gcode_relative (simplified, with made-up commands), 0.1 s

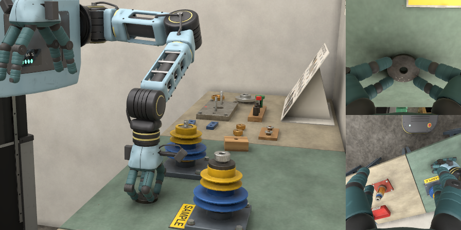R 355 -208 1172, 0 0 -100, 0 100 0, 112, tips 19 -66 131, 19 66 131, -19 66 131, -19 -66 131. L 426 20 859, 0 0 -100, 34 -94 0, 32, tips 19 24 110, 19 -24 111, -19 -24 111, -19 24 111. Base. Camera 1060 -793 1302, -55 80 -23, 82 57 1

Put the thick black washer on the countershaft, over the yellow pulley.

T2 G91 G1 X-1.0 Y6.0 Z12.5 A0.0 B0.0 C-0.8 S17.1
T2 M100 (index) 0.0 -1.1 0.8
T2 M100 (middle) 0.0 -1.0 0.7
T2 M100 (ring) 0.0 0.5 0.9
